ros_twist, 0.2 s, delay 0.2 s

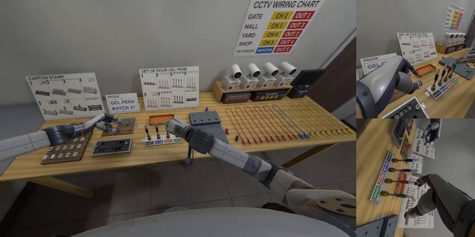R 496 -51 167, 71 -20 -68, 37 92 11, 88, tips 15 -6 125, 23 95 126, 7 99 126, -10 40 66, -21 39 60. L 533 249 175, 3 -73 -68, -92 24 -30, 10, tips 15 -29 124, 15 -64 125, 7 -44 74, -10 -40 66, -21 -39 60. Base. Head -7 49. Camera 127 -9 655, 66 -8 -75, -12 -99 0

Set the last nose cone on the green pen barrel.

right_twist: {linear: {x: 0.024, y: -0.014, z: 0.007}, angular: {x: 0.44, y: 0.52, z: 0.14}}
right_gripper: {position: 0.053}
right_thumb: {thumb_x: 0.000, thumb_y: 0.038, thumb_z: 0.001}
right_index: {index_x: 0.000, index_y: -0.043, index_z: 0.000}
right_middle: {middle_x: 0.000, middle_y: -0.039, middle_z: 0.000}
right_ring: {ring_x: 0.000, ring_y: 0.000, ring_z: 0.000}
right_little: {little_x: 0.000, little_y: 0.000, little_z: 0.000}
left_twist: {linear: {x: 0.000, y: 0.000, z: 0.000}, angular: {x: 0.00, y: 0.00, z: 0.00}}
left_gripper: {position: 0.010}
left_thumb: {thumb_x: 0.000, thumb_y: 0.000, thumb_z: 0.000}
left_index: {index_x: 0.000, index_y: 0.000, index_z: 0.000}
left_middle: {middle_x: 0.000, middle_y: 0.000, middle_z: 0.000}
left_ring: {ring_x: 0.000, ring_y: 0.000, ring_z: 0.000}
left_little: {little_x: 0.000, little_y: 0.000, little_z: 0.000}
cmd_vel: {linear: {x: 0.000, y: 0.000}, angular: {z: 0.00}}
head: {pan: 0.00, tilt: 0.00}
